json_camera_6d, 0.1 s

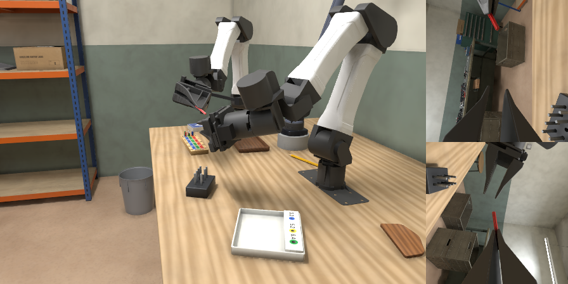R -33 -89 871, -21 37 -90, 27 -86 -42, 3. L -23 -36 775, -86 13 49, 28 93 25, 20. Camera 342, -1 -95 -30
{"right": {"position": [-0.033, -0.089, 0.871], "rotation": [0.938, 0.337, -0.079, 0.275, -0.864, -0.421], "gripper": 0.003}, "left": {"position": [-0.023, -0.036, 0.775], "rotation": [0.424, -0.351, 0.835, 0.278, 0.928, 0.249], "gripper": 0.020}}

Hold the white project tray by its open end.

{"right": {"position": [-0.018, -0.088, 0.867], "rotation": [0.909, 0.414, 0.040, 0.386, -0.804, -0.453], "gripper": 0.000}, "left": {"position": [-0.017, -0.023, 0.756], "rotation": [0.340, -0.360, 0.869, 0.375, 0.899, 0.226], "gripper": 0.023}}
